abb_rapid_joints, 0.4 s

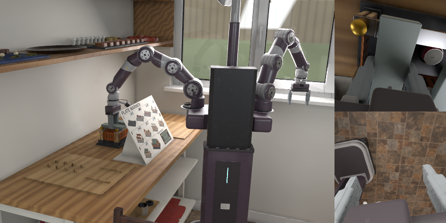R joints 47 18 6 112 0 44 -47, 303 -450 236, 0 0 -100, 0 -100 0, 94. L joints 88 45 9 89 -1 37 -14, 76 642 109, -1 0 -100, 96 -30 -1, 46. Torso joints 726. Base. Camera -1826 182 717, 96 8 -26, 8 -100 2
T_ROB_R: MoveAbsJ [47.2,18.3,5.7,112.4,0.0,43.6,-47.2], vmax, fine, tool0;
T_ROB_R: g_MoveTo 94.0;
T_ROB_L: MoveAbsJ [87.7,44.7,9.3,88.7,-0.8,37.4,-14.3], vmax, fine, tool0;
T_ROB_L: g_MoveTo 45.6;
Set_torso [726.3];
Set_base [0.0,0.0,0.0];

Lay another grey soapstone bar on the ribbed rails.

T_ROB_L: MoveAbsJ [87.8,44.9,9.4,88.6,-0.9,37.2,-14.2], vmax, fine, tool0;
T_ROB_L: g_MoveTo 36.6;
Set_base [0.0,0.1,0.0];
